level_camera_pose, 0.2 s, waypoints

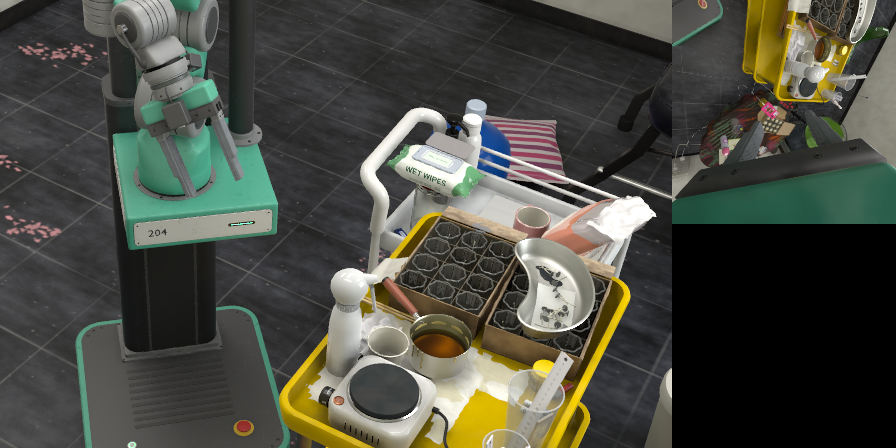R -123 996 1325, 42 84 -35, 90 -44 2, 72. Camera 1362, 4 63 78, 100 -7 0
R469749581542584465590456502072

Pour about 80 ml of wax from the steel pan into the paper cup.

R486748585540584464578448465055
